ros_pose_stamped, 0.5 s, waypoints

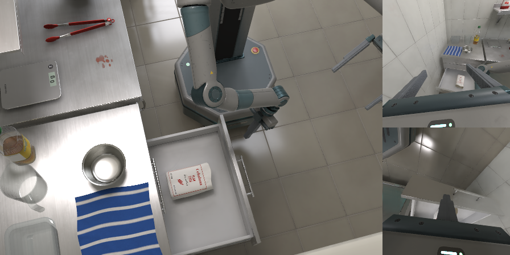R 510 -76 590, 25 -45 -86, 95 29 12, 0. L 661 78 1297, 30 -83 -48, -93 -36 4, 128. Camera 1046 -505 2319, -34 10 -93, 24 97 2
right_pose: {position: {x: 0.5103, y: -0.0757, z: 0.5896}, orientation: {x: 0.587, y: 0.764, z: -0.109, w: 0.245}}
right_gripper: {position: 0.0000}
left_pose: {position: {x: 0.6611, y: 0.0775, z: 1.2974}, orientation: {x: 0.716, y: -0.477, z: 0.410, w: 0.303}}
left_gripper: {position: 0.1280}

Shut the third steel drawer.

right_pose: {position: {x: 0.4945, y: -0.1284, z: 0.5141}, orientation: {x: 0.579, y: 0.771, z: -0.095, w: 0.246}}
left_pose: {position: {x: 0.6611, y: 0.0771, z: 1.2975}, orientation: {x: 0.716, y: -0.478, z: 0.410, w: 0.302}}
